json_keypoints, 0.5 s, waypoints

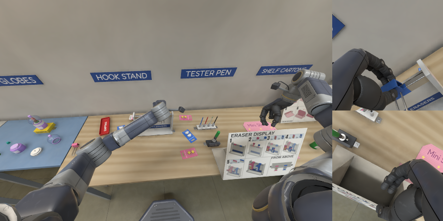R 427 -573 285, -67 19 -71, 72 -3 -69, 27, tips 16 26 124, 23 67 126, 7 67 125, -10 40 66, -21 39 59. L 607 -26 230, 25 1 -97, -97 1 -25, 11, tips 16 -34 124, 24 -59 125, 7 -60 125, -10 -43 56, -22 -42 51. Base. Camera 115 -9 745, 70 -6 -71, -8 -100 0
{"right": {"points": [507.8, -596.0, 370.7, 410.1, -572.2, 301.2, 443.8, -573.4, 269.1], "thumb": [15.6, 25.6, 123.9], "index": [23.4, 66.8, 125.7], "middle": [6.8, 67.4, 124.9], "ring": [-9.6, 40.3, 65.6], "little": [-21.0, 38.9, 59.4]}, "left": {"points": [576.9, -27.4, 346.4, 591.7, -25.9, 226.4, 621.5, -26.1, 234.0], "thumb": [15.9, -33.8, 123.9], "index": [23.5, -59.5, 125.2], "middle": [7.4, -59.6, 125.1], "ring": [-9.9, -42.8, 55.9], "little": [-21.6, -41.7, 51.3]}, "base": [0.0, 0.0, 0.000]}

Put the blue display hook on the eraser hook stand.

{"right": {"points": [508.0, -595.2, 370.9, 410.1, -571.2, 301.7, 443.4, -572.4, 269.6], "thumb": [15.6, 24.9, 123.6], "index": [23.4, 66.7, 125.7], "middle": [6.8, 67.5, 124.9], "ring": [-9.6, 40.3, 65.4], "little": [-21.6, 38.7, 59.4]}, "left": {"points": [589.6, -27.2, 340.3, 600.7, -26.3, 220.4, 620.4, -26.4, 223.9], "thumb": [19.5, -60.7, 112.0], "index": [21.6, -46.4, 120.5], "middle": [5.3, -47.1, 119.2], "ring": [-10.0, -42.9, 55.6], "little": [-21.3, -41.7, 51.4]}, "base": [0.5, -0.5, 0.000]}
